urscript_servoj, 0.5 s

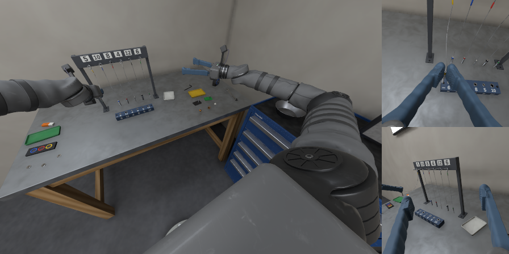R joints 50 78 -52 95 -13 23 -96, 663 -398 303, 82 57 0, 57 -82 0, 124. L joints 112 16 -127 81 -141 44 78, 799 57 214, 83 -14 -54, -16 -99 0, 3. Camera 87 -43 566, 58 -36 -73, -53 -85 0
servoj([0.8813, 1.3638, -0.9049, 1.6642, -0.2289, 0.4097, -1.6773]) # right
rq_move(0) # right
servoj([1.9581, 0.2755, -2.2234, 1.4164, -2.4658, 0.7665, 1.3639]) # left
rq_move(248) # left

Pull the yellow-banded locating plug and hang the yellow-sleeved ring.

servoj([0.8801, 1.3640, -0.9037, 1.6642, -0.2278, 0.4112, -1.6791]) # right
servoj([1.7001, 0.0895, -2.2199, 0.9427, -2.4242, 0.6453, 1.3250]) # left
rq_move(255) # left
